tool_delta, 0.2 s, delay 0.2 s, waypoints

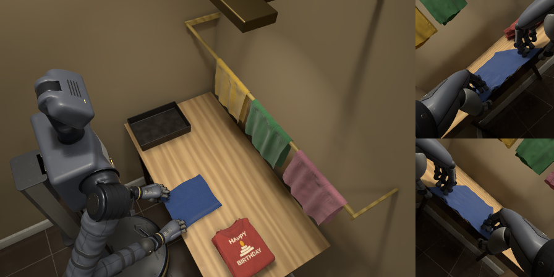R -84 1442 522, 31 91 29, 67 -42 62, 25, tips 15 29 124, 21 68 126, 4 69 125, -12 65 122, -28 67 110. L -163 1442 667, 41 90 11, -87 43 -24, 25, tips 15 -29 124, 21 -68 125, 4 -70 125, -13 -65 122, -27 -67 109. Base. Camera 2248, 3 81 59, 100 -4 0

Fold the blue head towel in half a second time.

R501496499501500500495t500502500i500495500m500494500r500498500l500498500 L501504498499500500492t500498500i500506500m500506500r500502500l500502500 B500500500
